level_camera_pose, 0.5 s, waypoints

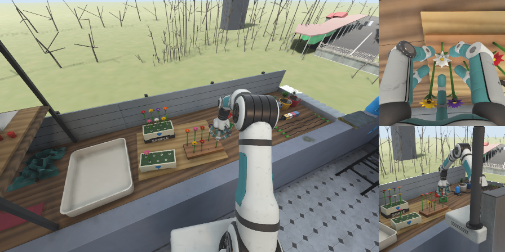R 198 689 675, -1 100 0, -79 0 61, 51, tips 0 -33 147, 31 -10 147, 20 27 146, -20 27 147, -31 -10 147. Base. Camera 865, 0 67 74, 100 0 0
R549672419499600500421500561051t500500500i500500500m500500500r500500500l500500500 B500500500

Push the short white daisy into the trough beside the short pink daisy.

R548674420500600500421500561051
